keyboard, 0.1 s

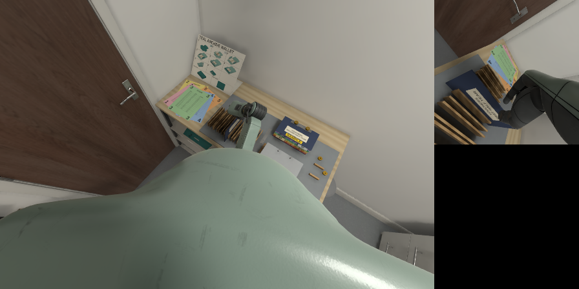R 125 757 550, 26 90 34, -81 2 59, 8, tips 19 37 148, 21 76 150, 8 52 90, -13 48 80. Base. Camera 1737, 0 90 43, 100 0 0

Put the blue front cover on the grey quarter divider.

> f8 w1
